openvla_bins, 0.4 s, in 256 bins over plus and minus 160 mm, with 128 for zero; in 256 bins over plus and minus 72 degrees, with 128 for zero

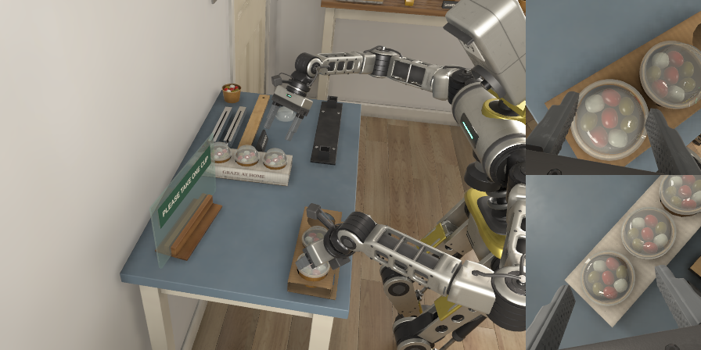R 46 -132 1459, -41 89 20, -69 -45 57, 78. L 117 191 1134, -31 39 87, 84 -32 45, 65. Base. Camera 909, 2 -80 -60

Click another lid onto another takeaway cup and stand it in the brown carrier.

128 128 128 128 128 128 181 128 130 130 128 128 128 181 128 128 128
